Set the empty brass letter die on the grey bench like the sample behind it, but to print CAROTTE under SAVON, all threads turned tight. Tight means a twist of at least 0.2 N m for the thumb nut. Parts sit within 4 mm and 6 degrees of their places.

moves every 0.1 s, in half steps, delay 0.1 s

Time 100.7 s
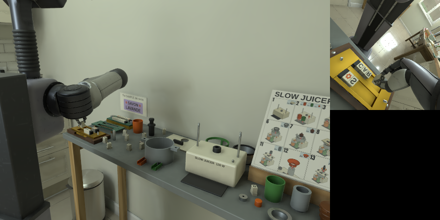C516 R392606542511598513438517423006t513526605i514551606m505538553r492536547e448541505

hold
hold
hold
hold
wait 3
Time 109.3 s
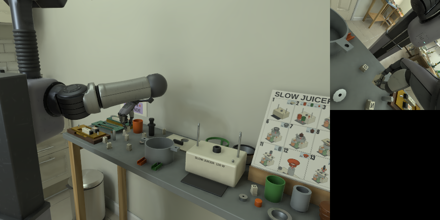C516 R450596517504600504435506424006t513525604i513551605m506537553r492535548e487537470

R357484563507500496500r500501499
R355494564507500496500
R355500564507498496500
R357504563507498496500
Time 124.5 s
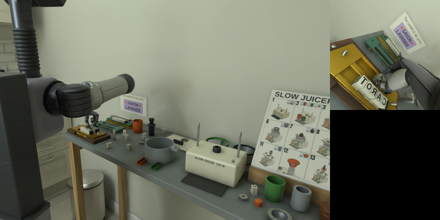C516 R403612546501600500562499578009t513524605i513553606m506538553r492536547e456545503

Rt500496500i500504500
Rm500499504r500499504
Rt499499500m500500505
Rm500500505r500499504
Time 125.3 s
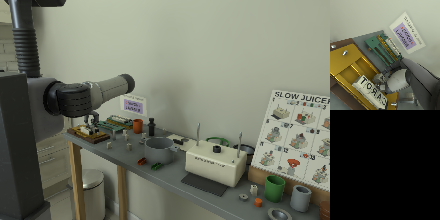C516 R403611546501600500562499578017t512519605i513560606m505538560r492534554e456545502

R538442506500512500500r500500501e532474481
R575434515500522500500m500499501e545470472
R606434521500532500500e559468461
R622438524500538500500e559472457
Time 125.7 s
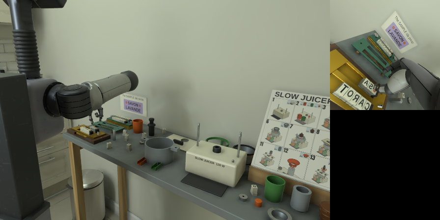C516 R414600548501600500571499571022t512516605i512563606m505537562r492534555e463540498

R631448526500540500500m500500501e555480456
R636462528500542500500e549486458
R640478529500542500500e547500459
R642490528500544500500
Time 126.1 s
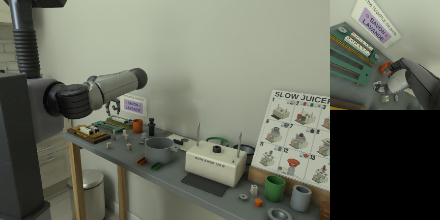C516 R438593554501600500586499551022t512515605i512563606m506537562r492534555e472537490

R642496528500544500500
R642502528500544500500
R640512529500542500500e513514489
R634528527502540499500e508526497
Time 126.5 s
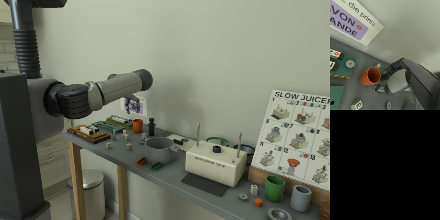C516 R464593559500600500597500526022t512515605i512563606m506537562r492534555e476539487

R613552521502534499500e501538508
R588570517502526499500
R554570509500516500500
R527556504499508498500
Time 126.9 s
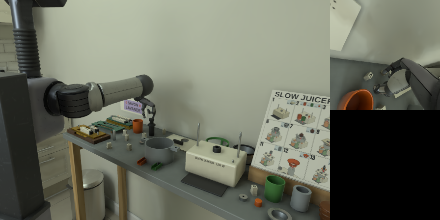C516 R481604563499600500600501508022t512515605i512563606m506537562r492534555e476545488

R507532502
hold
hold
hold
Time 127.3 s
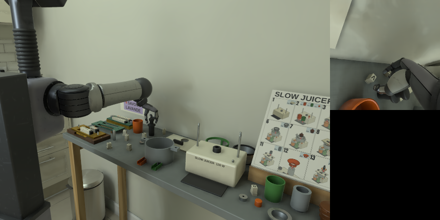C516 R482609563500600500600500507022t512515605i512563606m506537562r492534555e475547489

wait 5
R497496497
hold
hold
hold
R499510504500502500500t500502500i500497500
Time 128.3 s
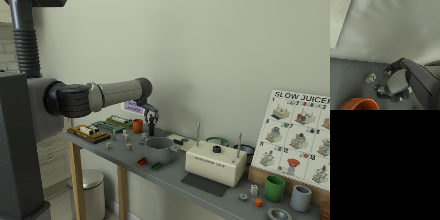C516 R482608563500600500600500507022t512515605i512563606m506537562r492534555e475547489

R501522510t501506499i501493499m500500499
R502532512t500503500i500497500m499500500
R501532510t500506499i501494499m500500499
R499530504502500499500t500502500i500497500m500500501
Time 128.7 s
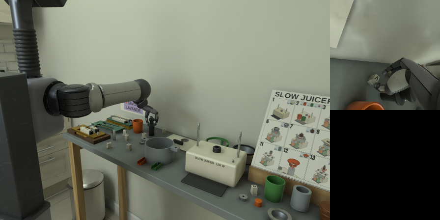C516 R483613565500600499600500506015t513520604i513559605m505537562r492534555e473549491

R500524500t500504500i500495500
R497514499t500503500i500496500
R497506499t500504500i500495500
Rt500504500i500495500
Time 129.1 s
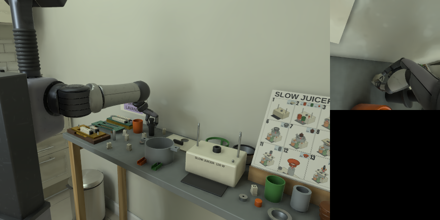C516 R483617565500600500600500506009t513524604i513553605m505537563r492534555e473551491

Rt500502500i500497500
Rt500504499i501495499m500500499
Rt501510497i502490496m500500497r500500498
Rt501514496i502487495
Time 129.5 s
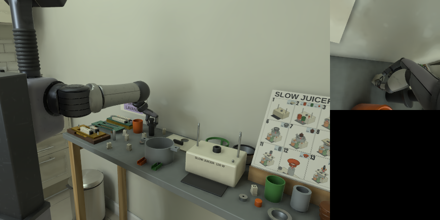C516 R483617565500600500600500506007t513525604i513551605m505537562r492534555e473551491

Rt501513496m500500497r500500498
Rt501515495i502487495m500500497r500500498
R497494499r500500498
R497476499t501514496m500500497r500500498e504496499
R497454499500498500500e511486490
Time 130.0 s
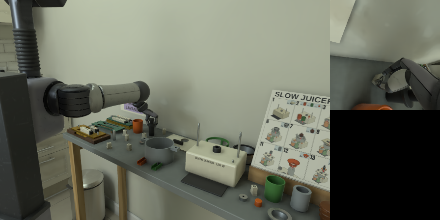C516 R483617565500600500600500506006t513526604i513551605m505537558r492534552e473551491

R490428495500482500500m500500497r500500498
R480412492500462500500
R468420487500440500500
R459436486500426500500m500500498r500501498
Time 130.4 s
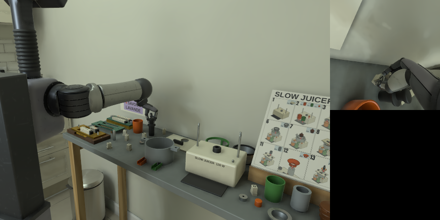C516 R481605564500600500598500520006t513526604i513551605m506537555r492534550e478544486

R457452485500418500500e545480439
R454456484500416500500
R457458485500420500500
R462462487500428500500m500501499r500501499
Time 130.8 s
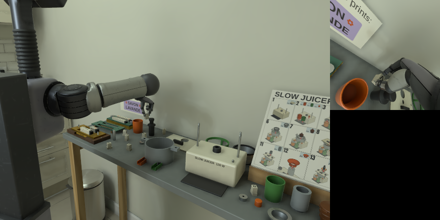C516 R474596562500600500577500564006t513526604i513551605m506537553r492535548e485540475

R469470489500444500500
R478480492500460500500
R486488496500478500500
R493494498500490500500
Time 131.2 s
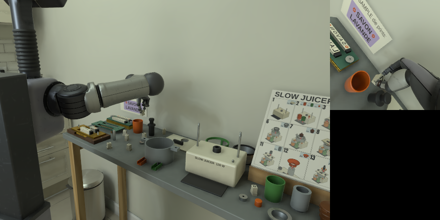C516 R469591560500600500551500586006t513526604i513551605m506538552r492536547e488539470

hold
hold
hold
B499504500
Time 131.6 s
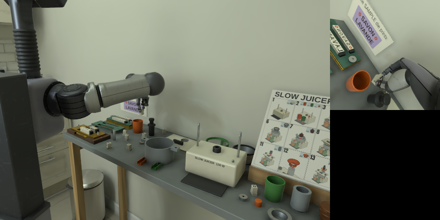C516 R469591560500600500549500587006t513526604i513551605m506538552r492536547e488539470

B498516499
B496532499
B495545499
B494551499
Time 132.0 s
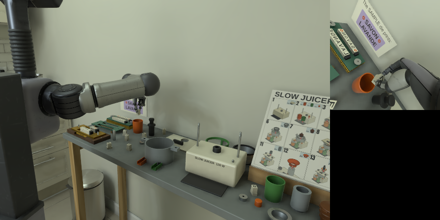C516 R458591562500600500550500587006t513526604i513551605m506538552r492536547e476539472

B494549499
B495540499
B497525499
hold
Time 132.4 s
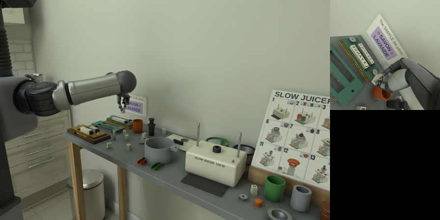C516 R440590565501600500550500587006t513526604i513551605m506538552r492536547e460539475

hold
hold
hold
hold
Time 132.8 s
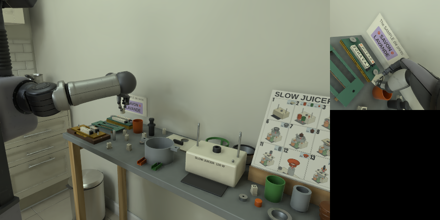C516 R442591565500600500550500587006t513526604i513551605m506538552r492536547e460539475

hold
hold
hold
R492500496502488499500
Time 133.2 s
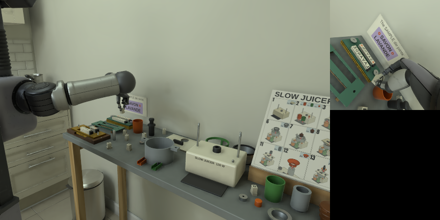C516 R442591565500600500550500587006t513526604i513551605m506538552r492536547e460539475

R484502495502472499500
R472504491502452499500
R466506488504436499500
R459508486504424499500
